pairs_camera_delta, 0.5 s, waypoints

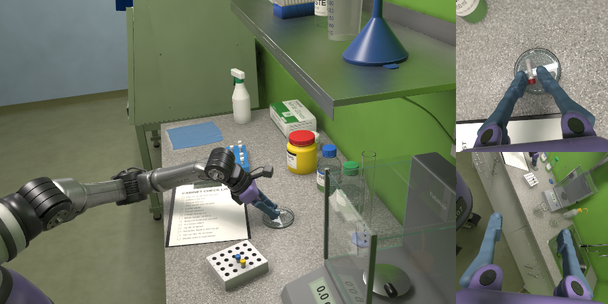R -371 223 543, 65 15 75, 76 -18 -62, 100. L 122 161 1215, 68 61 40, 11 46 -88, 18. Camera 747, -9 -88 -47

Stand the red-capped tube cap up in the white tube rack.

R: position x=+0 y=+0 z=+0 | L: position x=-2 y=+4 z=+2
